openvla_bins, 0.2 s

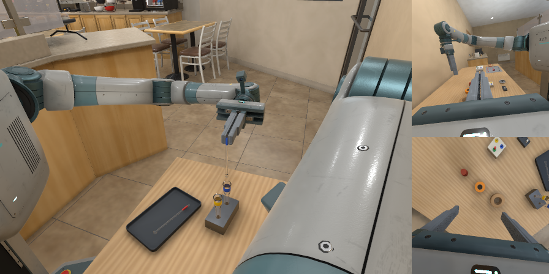R 147 199 315, 4 84 54, -20 -52 83, 128. L 52 1 561, -32 51 -80, -95 -14 29, 4. Camera 549, -4 -84 -54

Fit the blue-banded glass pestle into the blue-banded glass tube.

128 128 128 128 128 128 255 129 130 129 128 128 128 1
